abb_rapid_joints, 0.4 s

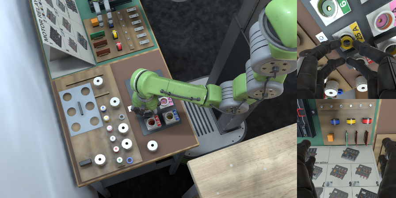R joints 22 -33 88 61 113 156 2, 415 -330 208, 0 0 -100, 0 100 0, 126, tips 18 -74 147, 18 74 147, -18 74 147, -18 -74 147. L joints -23 -10 14 107 124 143 117, 371 71 56, 0 0 -100, -86 50 0, 18, tips 19 17 146, 18 -17 146, -18 -9 144, -18 7 143. Torso joints 779. Base. Camera 513 488 1261, -13 -35 -93, -94 33 1
T_ROB_R: MoveAbsJ [21.6,-32.9,88.4,60.5,113.0,155.9,1.5], vmax, fine, tool0;
T_ROB_R: g_MoveTo 126.1;
T_ROB_R: Set_thumb [18.4,-73.8,146.7];
T_ROB_R: Set_index [18.4,73.7,146.7];
T_ROB_R: Set_middle [-18.4,73.7,146.7];
T_ROB_R: Set_ring [-18.4,-73.7,146.7];
T_ROB_L: MoveAbsJ [-23.5,-10.3,14.3,106.6,123.6,143.1,116.9], vmax, fine, tool0;
T_ROB_L: g_MoveTo 18.3;
T_ROB_L: Set_thumb [18.8,17.2,146.0];
T_ROB_L: Set_index [18.4,-17.1,146.0];
T_ROB_L: Set_middle [-18.4,-9.1,143.7];
T_ROB_L: Set_ring [-18.4,7.5,143.3];
Set_torso [779.2];
Set_base [0.0,0.0,0.0];

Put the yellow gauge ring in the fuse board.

T_ROB_L: MoveAbsJ [-23.5,-10.0,13.7,106.4,124.4,142.1,117.7], vmax, fine, tool0;
T_ROB_L: g_MoveTo 3.5;
T_ROB_L: Set_thumb [18.8,12.6,144.6];
T_ROB_L: Set_index [18.4,-9.9,143.3];
T_ROB_L: Set_middle [-18.4,-8.5,143.5];
T_ROB_L: Set_ring [-18.4,8.0,143.2];
Set_base [0.0,-0.1,0.0];
